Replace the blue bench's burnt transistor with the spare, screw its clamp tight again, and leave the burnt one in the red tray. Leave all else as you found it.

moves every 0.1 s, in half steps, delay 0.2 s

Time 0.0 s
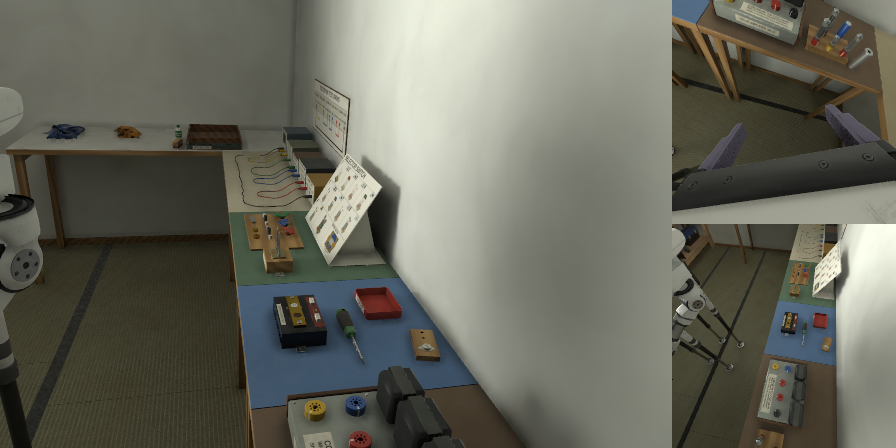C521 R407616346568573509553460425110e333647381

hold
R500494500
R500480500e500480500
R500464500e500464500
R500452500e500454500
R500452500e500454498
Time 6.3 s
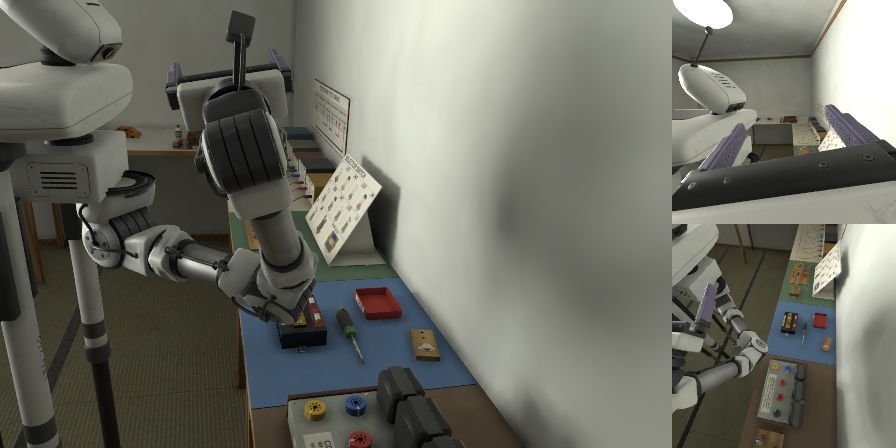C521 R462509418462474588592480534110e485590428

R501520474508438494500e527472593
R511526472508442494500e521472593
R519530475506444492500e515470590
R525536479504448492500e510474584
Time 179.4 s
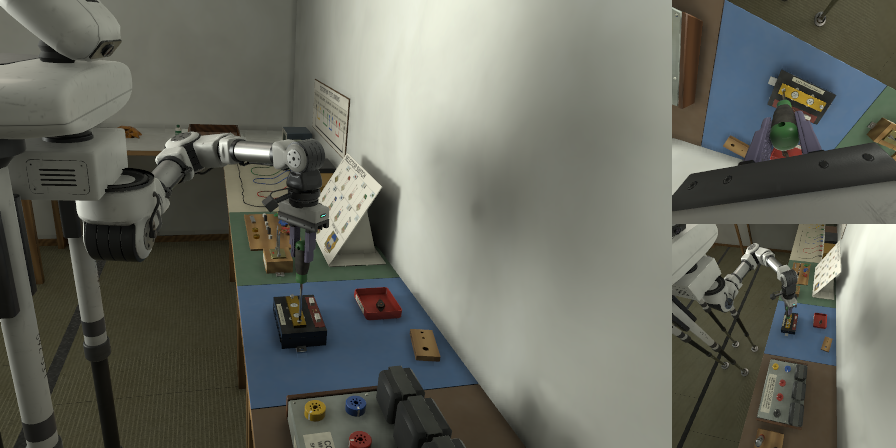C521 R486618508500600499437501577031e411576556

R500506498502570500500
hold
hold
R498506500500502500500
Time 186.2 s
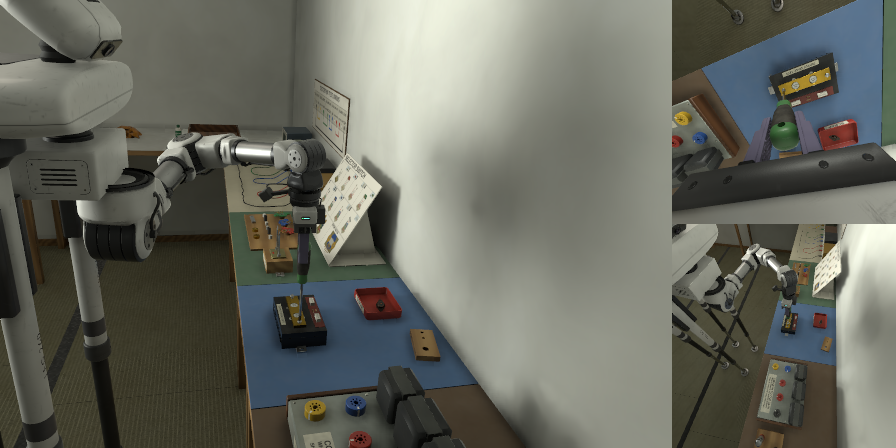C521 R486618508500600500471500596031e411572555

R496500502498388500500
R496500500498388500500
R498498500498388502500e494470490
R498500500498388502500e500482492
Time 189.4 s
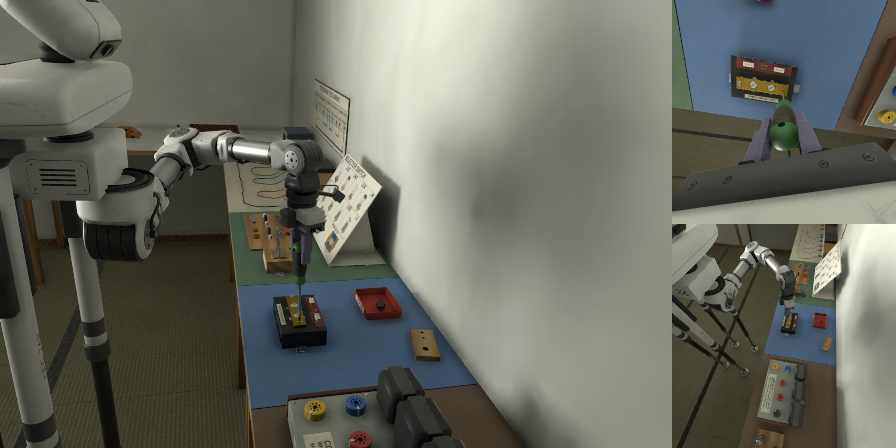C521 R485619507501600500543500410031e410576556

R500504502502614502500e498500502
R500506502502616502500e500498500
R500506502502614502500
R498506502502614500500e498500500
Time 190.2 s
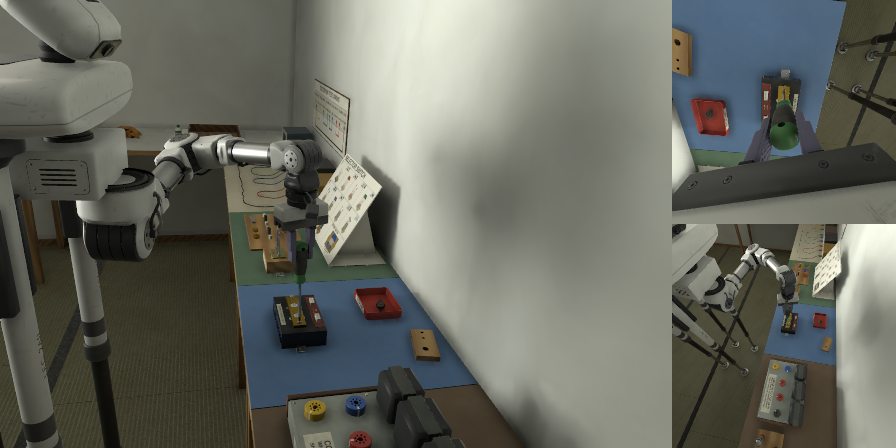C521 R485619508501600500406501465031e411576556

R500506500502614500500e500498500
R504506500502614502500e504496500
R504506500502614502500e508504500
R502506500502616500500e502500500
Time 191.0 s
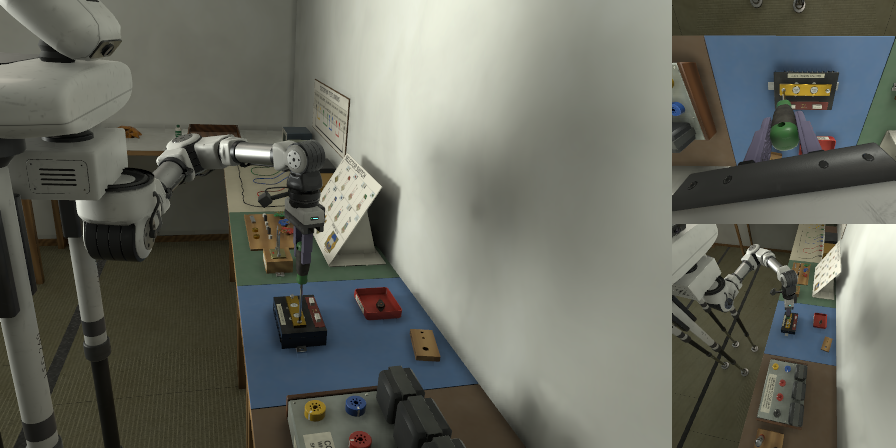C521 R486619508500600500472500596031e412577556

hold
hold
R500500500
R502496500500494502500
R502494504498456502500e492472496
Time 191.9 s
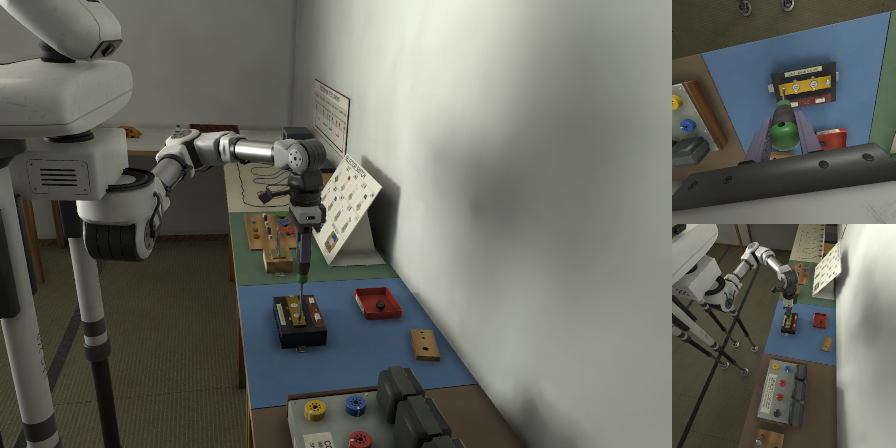C521 R486618508500600500452500588031e410570555

R498500502498388500500
R498498502498388502500
R498500502498388502500e494486496
R496500502498388500500e496498498
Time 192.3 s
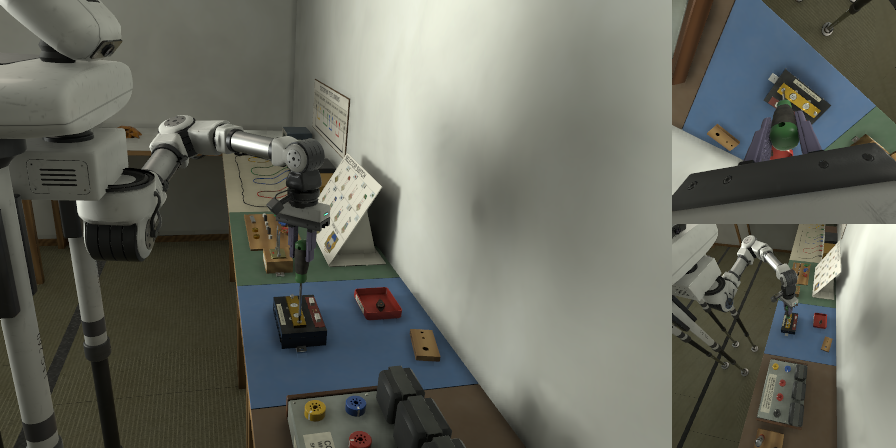C521 R485618508500600500403500525031e407561552

R496500500498388500500e496506502
R498500496500388502500e502498500
R498500496500388502500e504502500
R500500496500386502500e500494500
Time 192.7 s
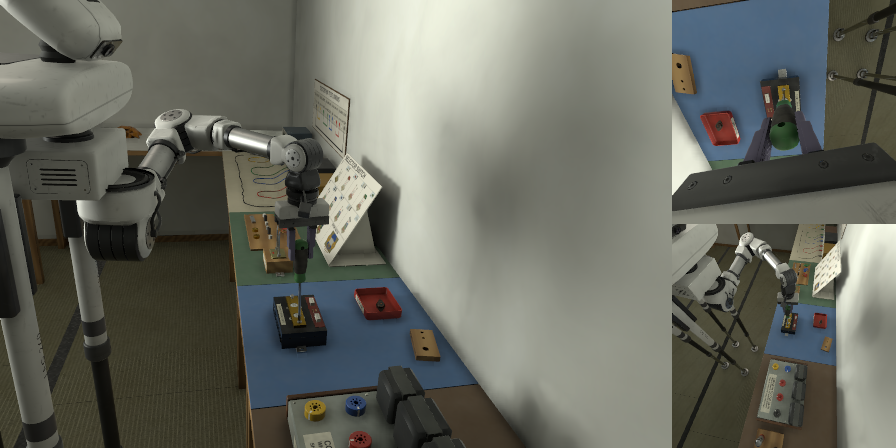C521 R485618508500600500422500437031e407561552

R496500498498386500500e500502500
R496500498498388500500e496498500
R502500500498388502500e502504502
R502500498498388502500e504496498
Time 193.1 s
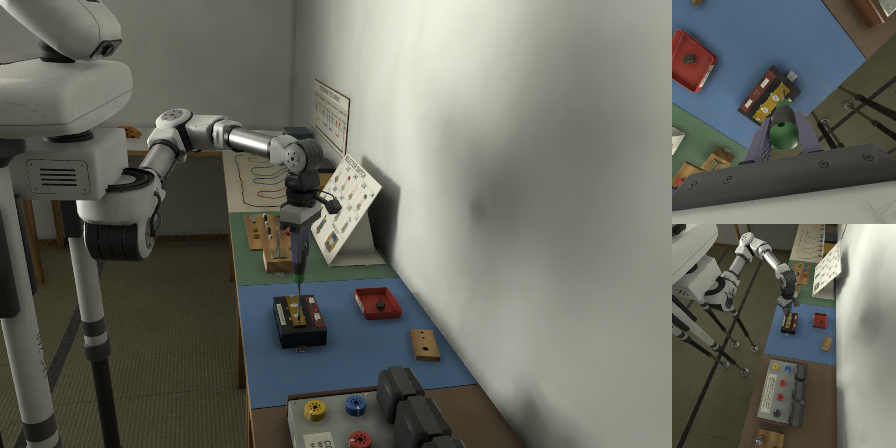C521 R484618507500600500483500401031e406561552

R502500496500388502500e504502502
R500500496500388500500e502496498
R500500498498386500500e502502500
R502500498498386500500e500498500
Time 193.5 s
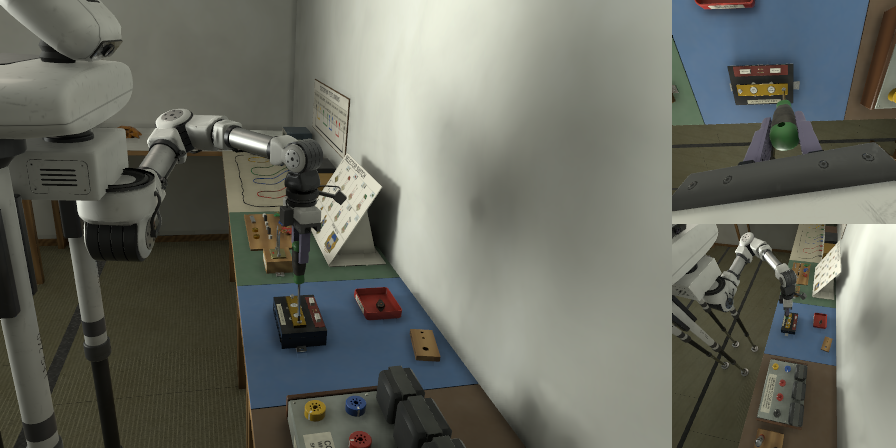C521 R484618507500600500561500421031e407561552

R504500498498388502500e504502502
R504500500498388502500e506498498
R502500500498396500500e502508502
R500504500498434500500
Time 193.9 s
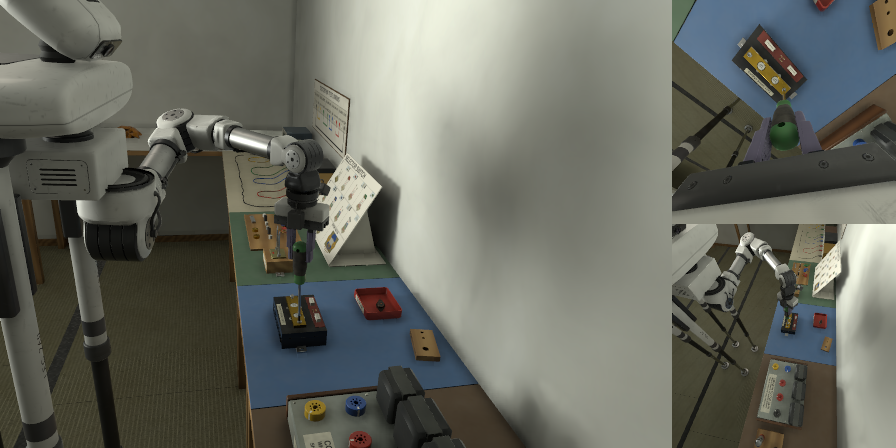C521 R485618507500600500600500491031e408561552

R500508502498482500500
R498508498500540500500
R500506500500586502500
R498506500500610502500
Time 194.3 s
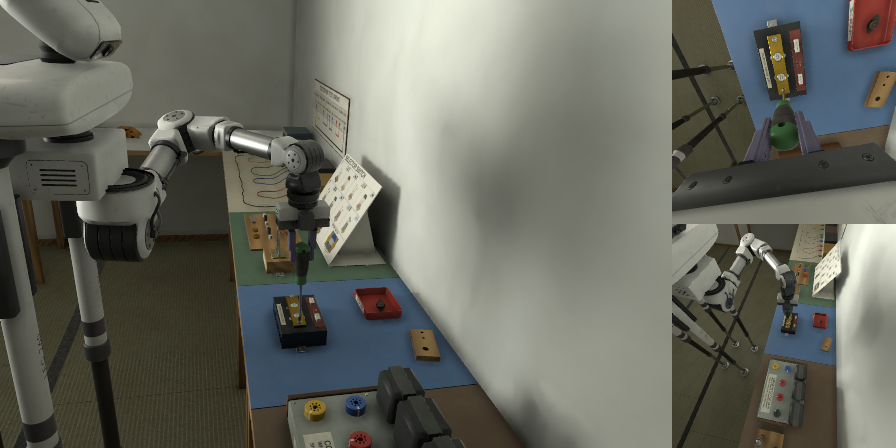C521 R485619507501600500597499526031e408563553

R496506500500614500500
R496506500500614500500
R498506502500616502500
R498506502500616502500
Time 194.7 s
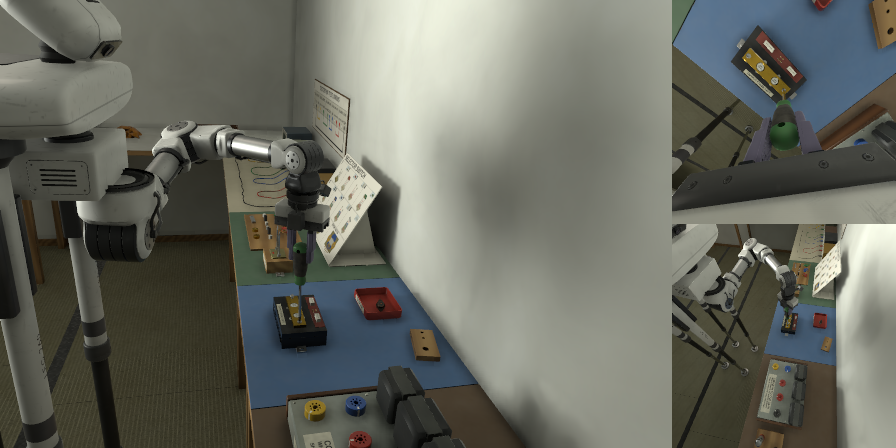C521 R485619507501600500587499451031e410571555

R496506504500614500500e504528504
R496506504500614500500e496502500
R496506502502614500500
R500506502502616502500e500496500
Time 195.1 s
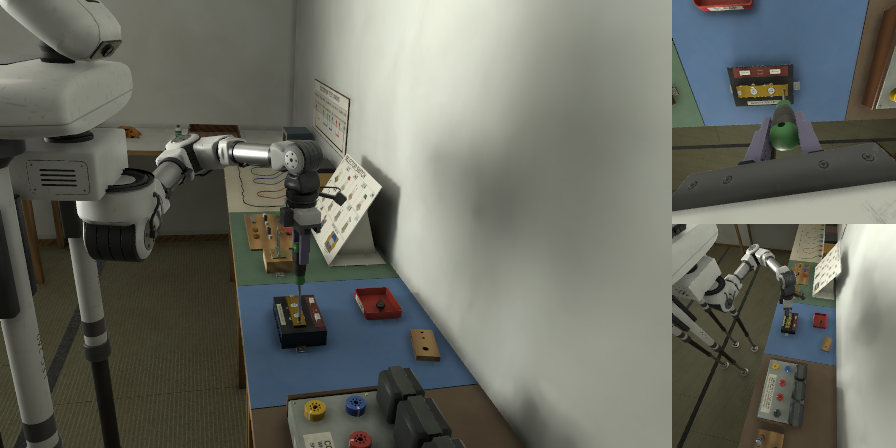C521 R485619507501600500523499403031e410576556

R500506502502616502500
R502506502502614502500e504506502
R500506502502614500500e502496498
R502506502502614502500
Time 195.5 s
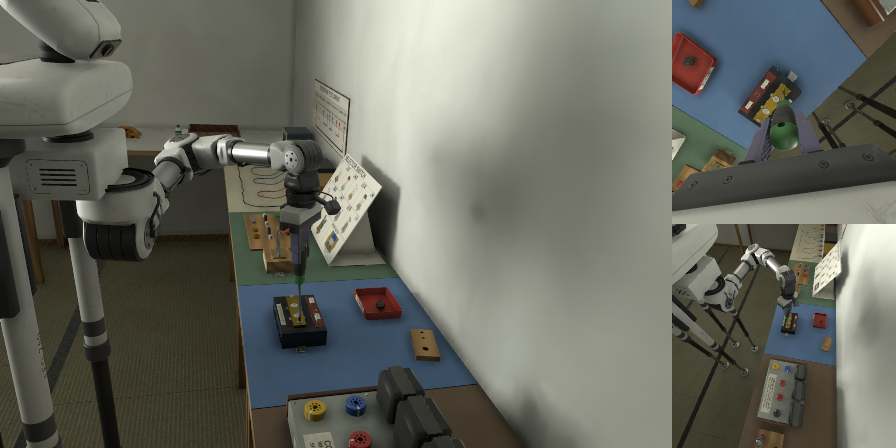C521 R485619508501600500444500417031e410577556

R500506502502616500500e500494498
R500506502502616500500e500494498
R500506500502614500500e502502500
R504506498504614502500e510494498
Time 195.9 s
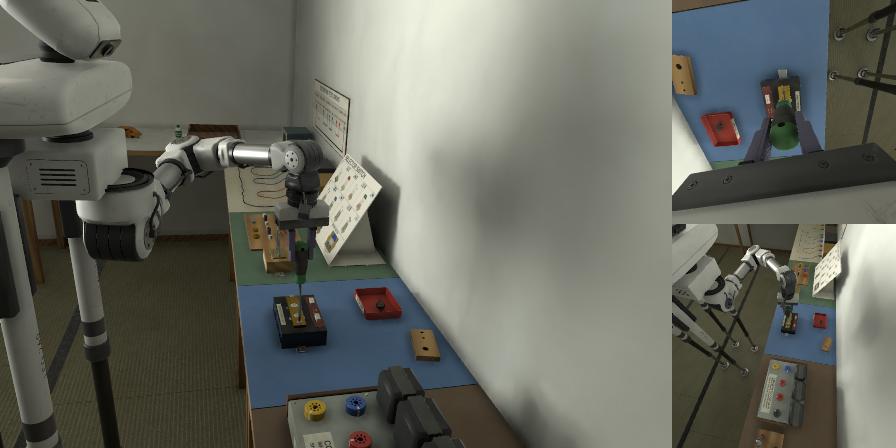C521 R485619508501600499401501485031e410576556

R504506500502616502500
R500506500502616500500e504500498
R500506498502614500500e500496500
R500506498502614500500
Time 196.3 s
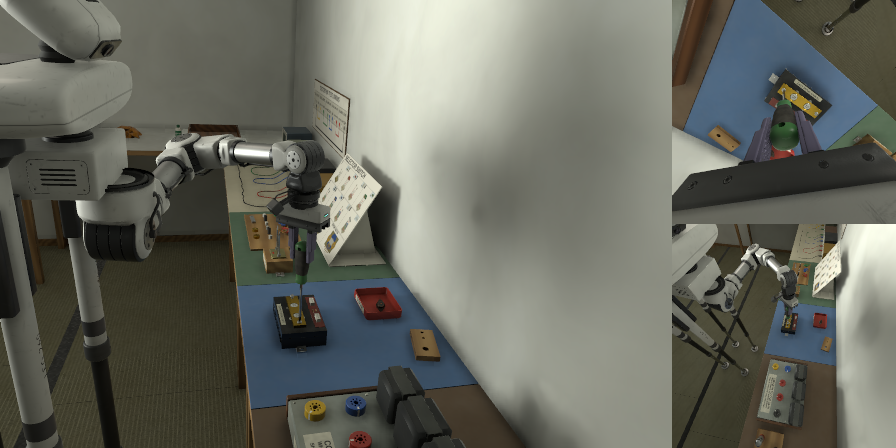C521 R486619508500600499422501563031e411576556

R500506498502608500500e504496498
R502506496502570502500e498478498
hold
R502506500500506502500
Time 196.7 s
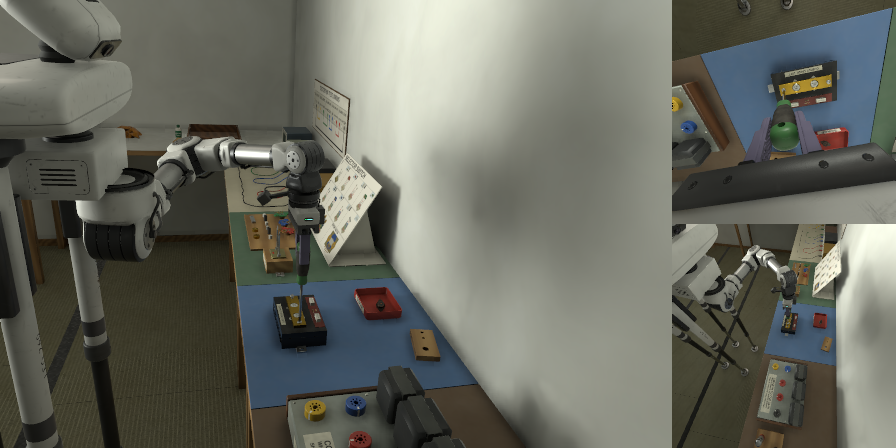C521 R486619508501600500488500599031e411575556

hold
hold
R500500500
R498496500500494500500
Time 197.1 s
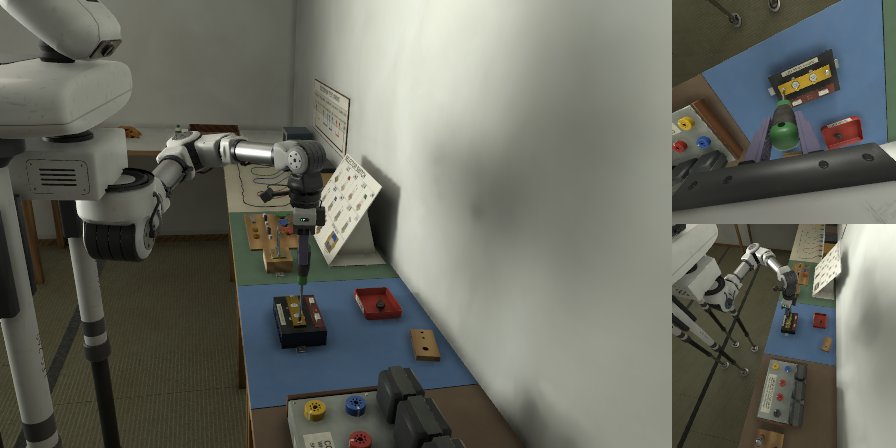C521 R486619508500600500493500600031e412574556

R498494500500460500500
R498496500500424500500
R498498504498406500500
R498500504498402500500
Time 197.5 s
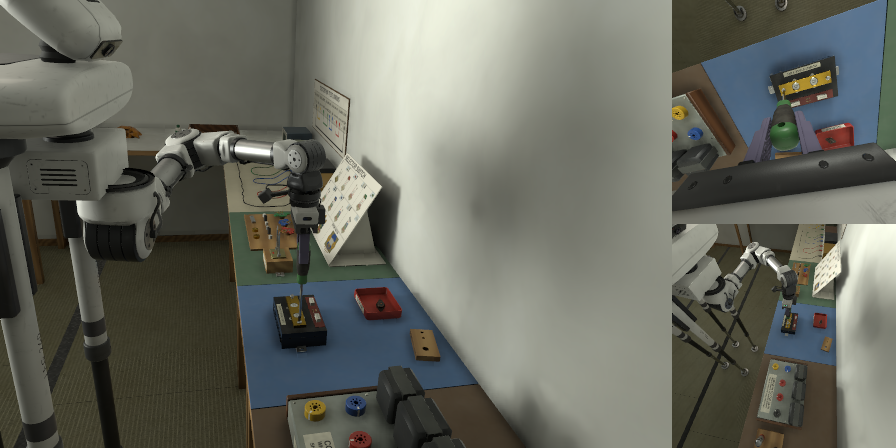C521 R486618508500600500465500594031e411571555

R500500502498402502500e490456488
R500500500500402502500
R496500500500402500500e488466490
R496500502498402500500e492494498
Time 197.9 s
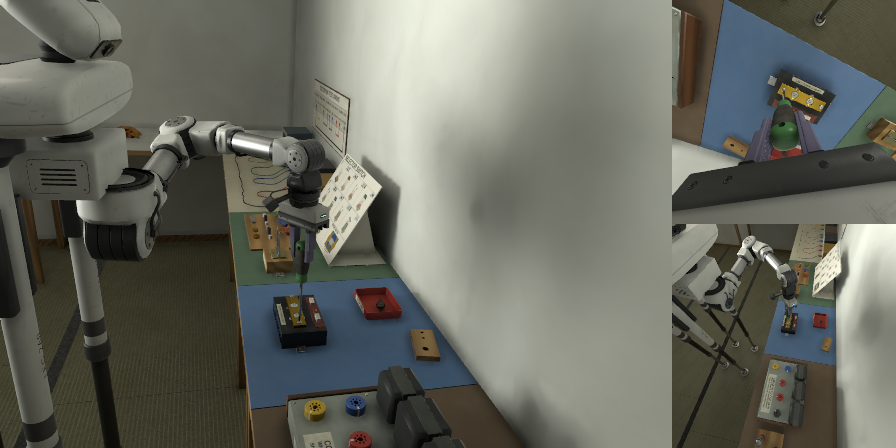C521 R486618508500600500412500547031e408562553

R496498502498402500500e496496498
R500500498500408502500e504510504
R500504500500440502500
R498510500500484500500e502518506
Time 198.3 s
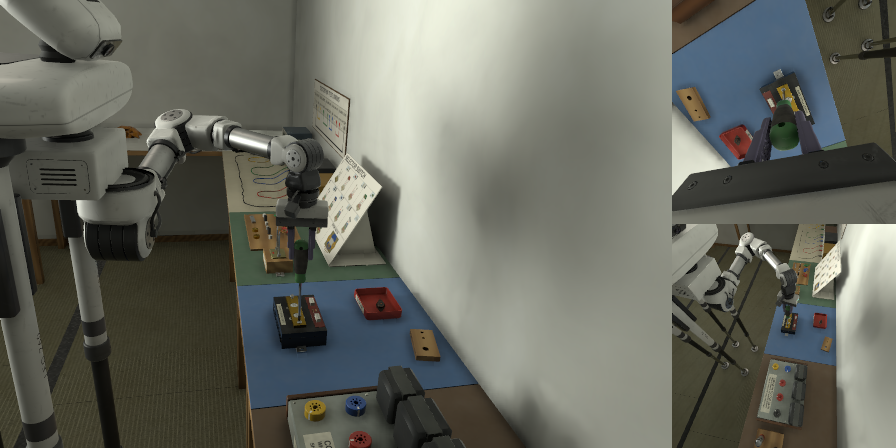C521 R485618508500600500402500479031e407562553

R500508504500536500500
R500506502502578500500e510526506
R504506500502598502500e510520506
R500506498504602500500
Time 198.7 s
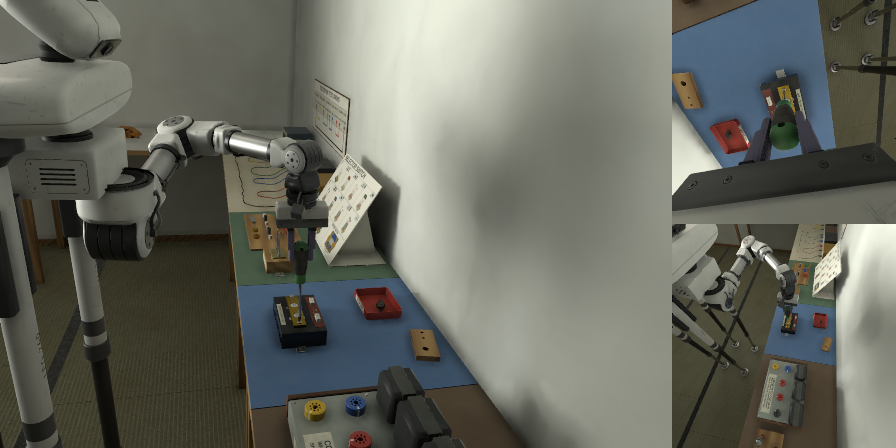C521 R485619508501600499400501496031e408566554

R502506500502602500500
R500506500502602500500
R504506498502602502500
R504506498502602502500
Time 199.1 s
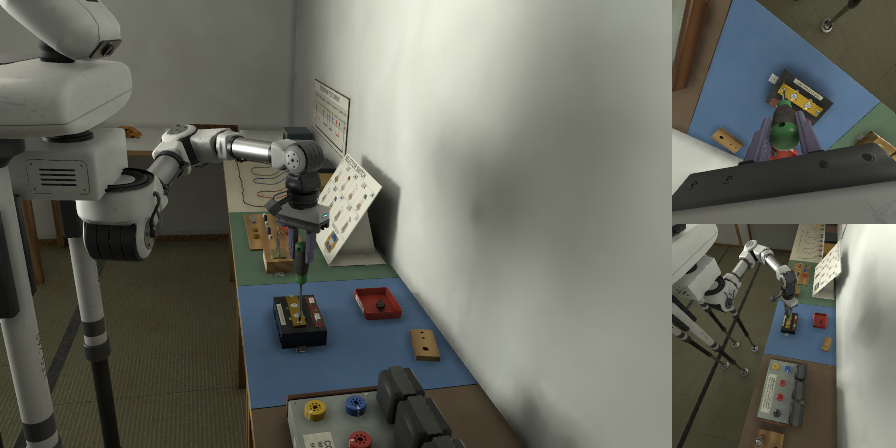C521 R485619508501600500423501564031e410573555

R500506498502602500500e510522502
R500506496502596500500e496496502
R500506500500562500500
hold
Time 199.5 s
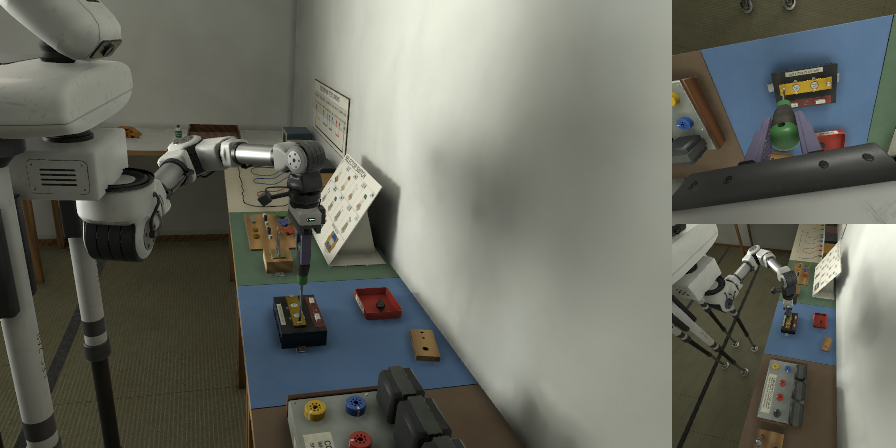C521 R486619508501600500484500599031e412576556

hold
hold
R500492500
R498478498502496500500
R496472506500476500500e490468494
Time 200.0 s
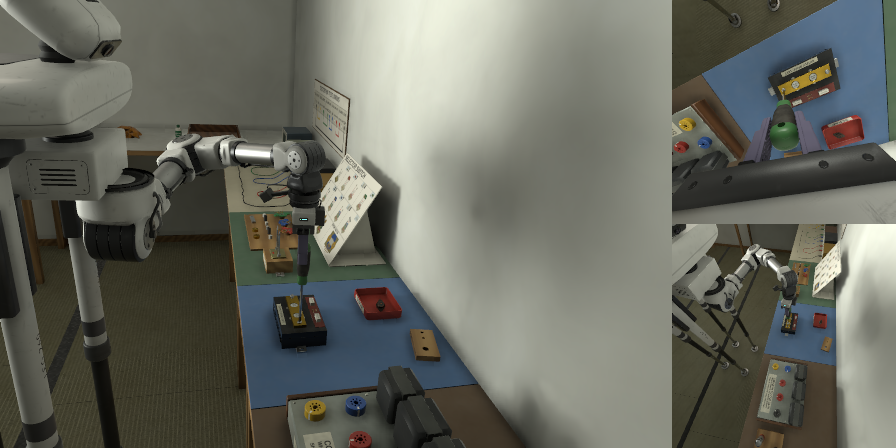C521 R486619508500600499494501600031e412576556

R496476510500450500500
R495484518498422500500
R497490522498406502500
R497496522498398502500
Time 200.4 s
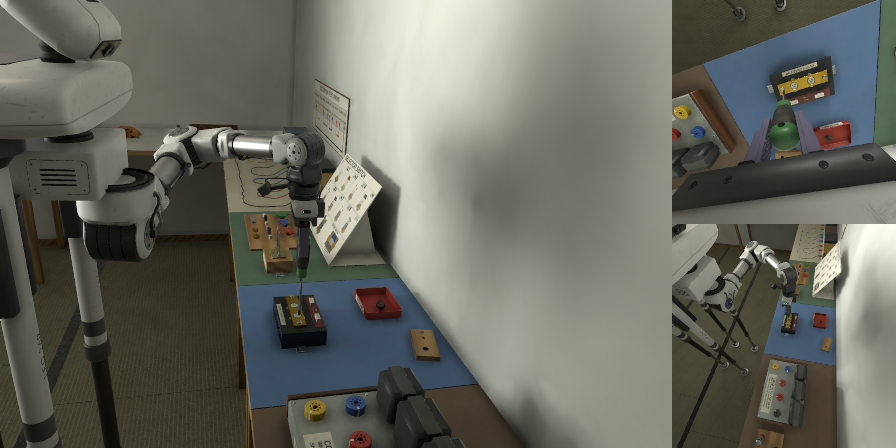C521 R485614510500600500460500592031e409569555

R491498520500396500500
R491500518500396500500
R491500520498396500500e476486495
R491500522498396500500e482488493
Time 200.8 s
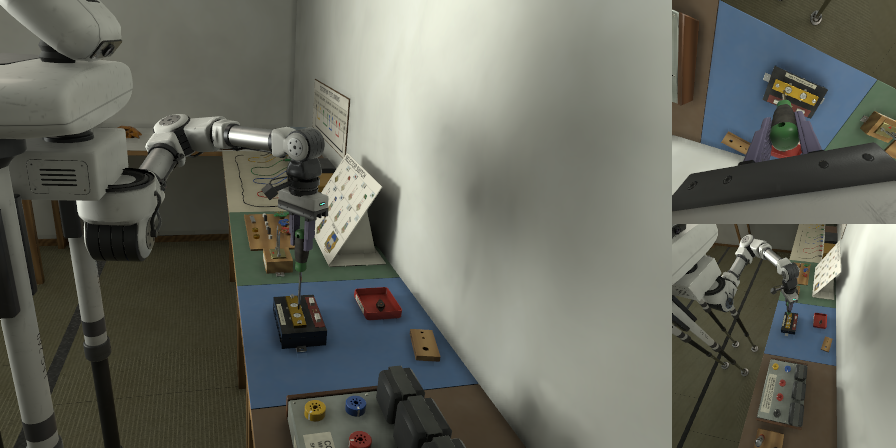C521 R484613514500600500408500540031e403561552

R493500522498396500500e484498498
R494498516500396500500e488500500
R494500514500396500500e486496498
R491500518498396500500e486504500
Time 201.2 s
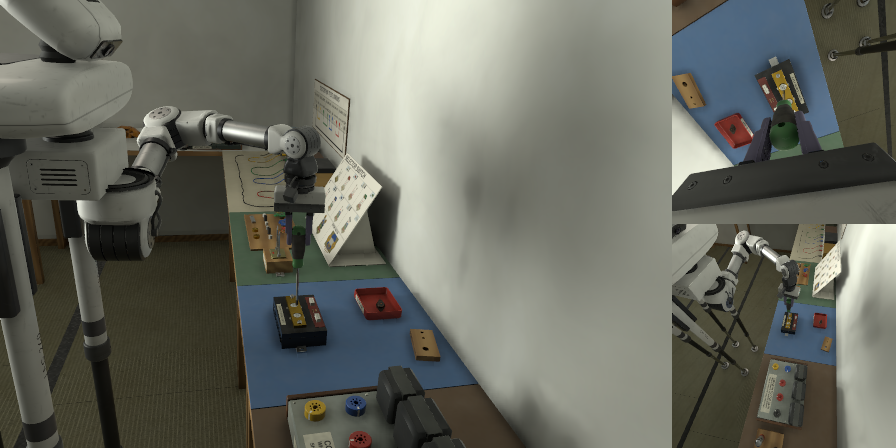C521 R482613518500600500406500465031e399560552

R493500518498394500500e484496498
R493498518498394500500e490502500
R497500518498396502500e490496498
R495500518498396500500e490500498
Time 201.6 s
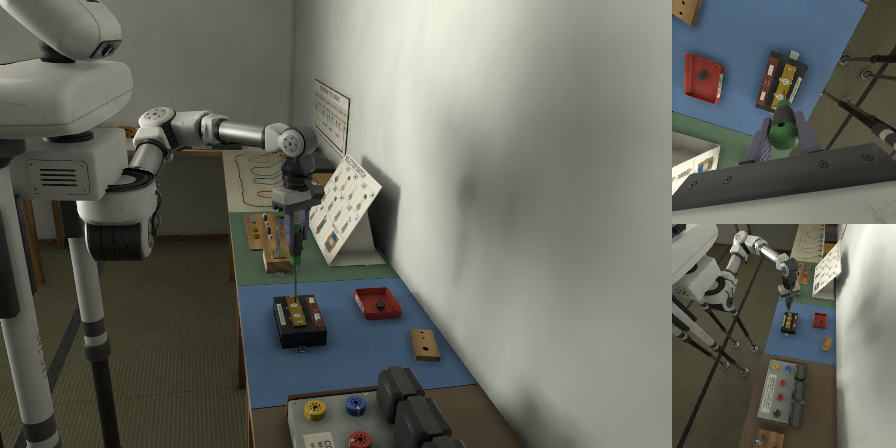C521 R481613521500600500449500414031e396560552

R494500516500396500500e490498498
R494498514500396500500e492506502
R496500516498396500500e494504500
R497500518498396500500e490498498
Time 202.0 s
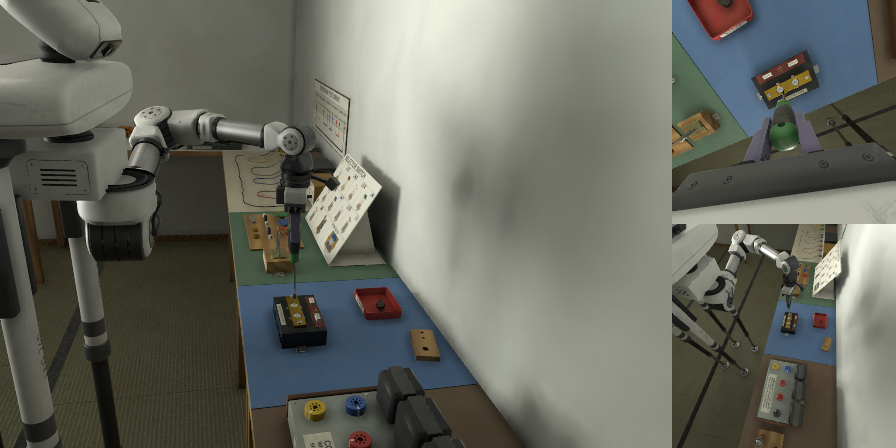C521 R480613525500600500523500403031e394560552

R497500518498396500500e498502498
R502500516500396502500e494492498
R497500518498394500500e496504500
R497500520498394500500e490502500
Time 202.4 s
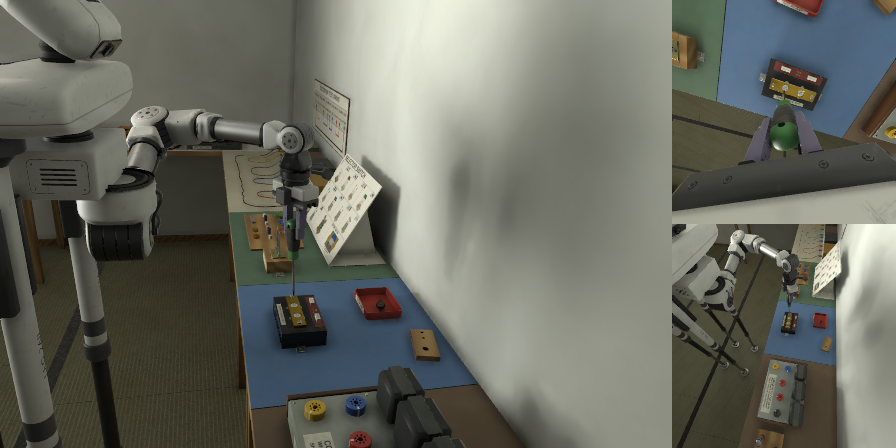C521 R479613528500600500584500446031e393560551

R497502520498396500500e494504500
R501504518500400502500e498504502
R502506516500406502500
R498508512500428500500
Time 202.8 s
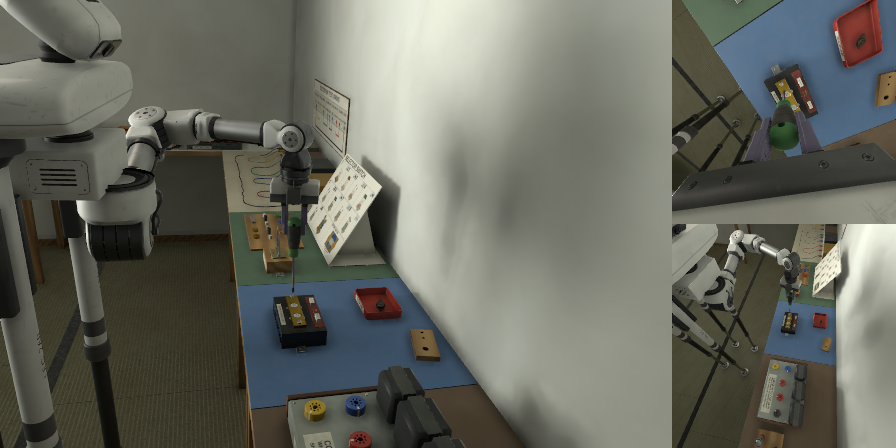C521 R479614532500600500598500519031e391561552

R498508508500454500500
R500506502500478500500
hold
hold
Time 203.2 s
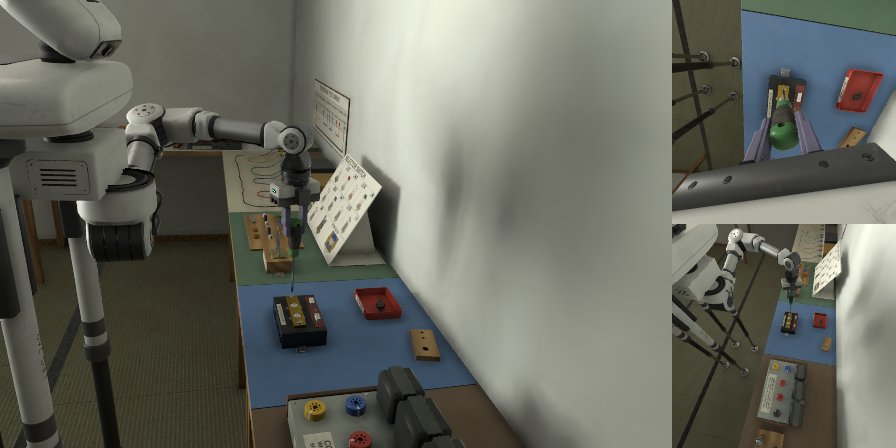C521 R479615535500600500579500561031e391558550

hold
R498502502498500500500
R496504502
R496506500
R498508498
